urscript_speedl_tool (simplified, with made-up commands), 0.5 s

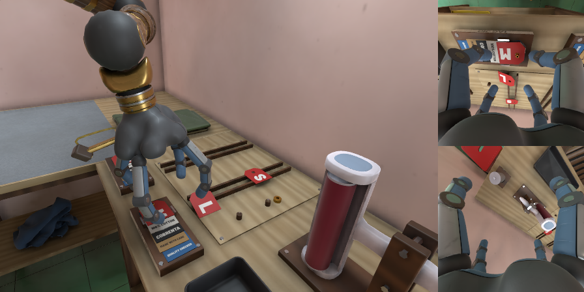R 311 49 141, 0 100 0, -48 0 87, 195, tips 0 -110 179, 109 0 179, 0 109 179, -109 0 179. L -88 309 404, 22 98 4, -96 21 19, 105, tips 0 63 179, 66 0 179, 0 -61 179, -61 0 179. Camera 365, 1 45 89, 100 -3 0

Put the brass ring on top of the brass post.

right: speedl(in_tool([0.000, 0.000, 0.000, 0.00, 0.00, 0.00]), a=5)
right: rq_move(0)
right: set_thumb([0.000, 0.000, 0.000])
right: set_index([0.000, 0.000, 0.000])
right: set_middle([0.000, 0.000, 0.000])
right: set_ring([0.000, 0.000, 0.000])
left: speedl(in_tool([-0.003, -0.006, -0.021, 0.00, 0.00, 0.00]), a=5)
left: rq_move(119)
left: set_thumb([0.000, 0.000, 0.000])
left: set_index([-0.002, 0.000, -0.001])
left: set_middle([0.000, 0.000, 0.000])
left: set_ring([0.000, 0.000, 0.000])
